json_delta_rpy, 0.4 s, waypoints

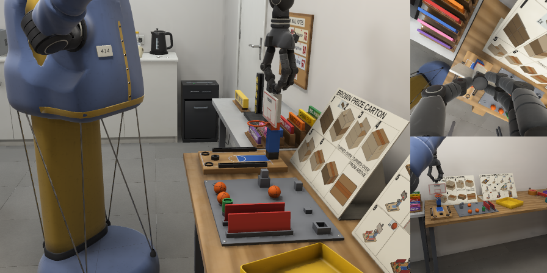R 785 80 274, 1 -1 -100, 90 -44 2, 22, tips 0 -22 176, 15 22 178, -15 23 177. Base. Camera 1294 -1224 534, -49 82 -31, 86 52 2

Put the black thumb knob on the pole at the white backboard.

{"arm": {"position": {"x": 1.9, "y": 1.7, "z": -0.2}, "rotation": {"roll": 0.8, "pitch": -0.2, "yaw": -36.6}, "grip": 0.05, "thumb": {"thumb_x": 0.0, "thumb_y": 3.5, "thumb_z": -1.0}, "index": {"index_x": 0.0, "index_y": -3.2, "index_z": -1.0}, "middle": {"middle_x": 0.0, "middle_y": -4.1, "middle_z": -1.0}}}
